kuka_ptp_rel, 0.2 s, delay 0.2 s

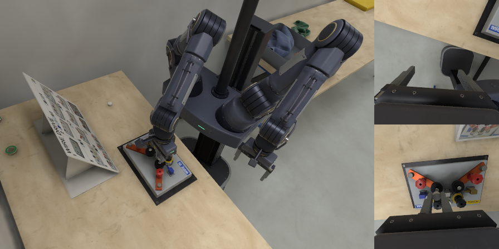R joints -63 61 -43 92 27 52 27, 431 55 964, -1 0 -100, -21 -98 0, 20. L joints -10 -5 -35 138 -32 42 -2, 241 331 994, 0 0 -100, 0 -100 0, 110. Torso joints 585. Base. Camera 834 376 1791, -55 -33 -77, -65 75 15

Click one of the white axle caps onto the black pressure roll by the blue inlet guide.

R: PTP_REL {A1 0.09, A2 0.13, A3 0.08, A4 -0.06, A5 0.03, A6 -0.09, A7 -0.01}
R: GRIP(0.0)
